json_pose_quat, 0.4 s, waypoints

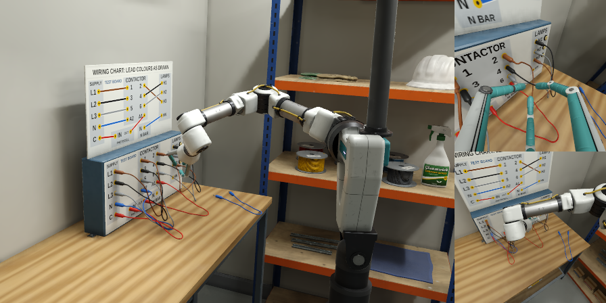R 622 -426 1041, 36 -76 -54, -91 -16 -38, 27, tips 0 -19 199, 17 10 199, -17 11 199. Base. Camera 269 1229 1525, 10 -97 -24, -99 -11 5
{"arm": {"position": [0.622, -0.426, 1.041], "rotation": [0.154, 0.610, -0.631, 0.454], "gripper": 0.027, "thumb": [0.000, -0.019, 0.199], "index": [0.017, 0.010, 0.199], "middle": [-0.017, 0.011, 0.199]}, "base": [0.000, 0.000, 0.000]}

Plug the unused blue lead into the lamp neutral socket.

{"arm": {"position": [0.498, -0.496, 1.001], "rotation": [0.000, 0.543, -0.764, 0.350], "thumb": [0.000, -0.020, 0.200], "index": [0.018, 0.011, 0.199], "middle": [-0.018, 0.011, 0.200]}}
